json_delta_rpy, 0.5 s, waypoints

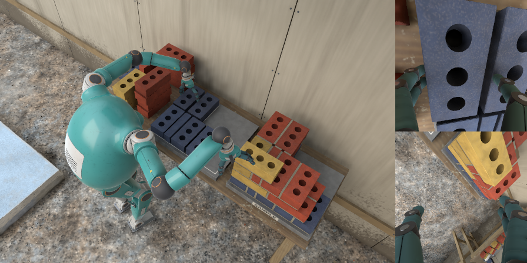R 308 -595 467, 26 -26 -93, 85 -39 35, 126, tips 0 -75 146, 12 74 147, -12 74 147. L 610 106 111, 4 -19 -98, 23 -95 19, 112, tips 0 65 146, 12 -65 146, -12 -65 146. Base. Camera -315 -1028 1704, 40 44 -80, 78 -63 4

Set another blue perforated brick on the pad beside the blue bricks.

{"right": {"position": {"x": 0.2, "y": -0.8, "z": -0.4}}, "left": {"position": {"x": -0.7, "y": -3.6, "z": 2.2}, "rotation": {"roll": 0.2, "pitch": 0.1, "yaw": -0.3}, "grip": 0.73, "thumb": {"thumb_x": 0.0, "thumb_y": 0.5, "thumb_z": 0.4}, "index": {"index_x": 0.0, "index_y": 13.0, "index_z": 3.0}, "middle": {"middle_x": 0.0, "middle_y": 13.1, "middle_z": 2.4}}, "base": {"forward": 0.0, "left": 0.6, "turn_left": 0.0}}
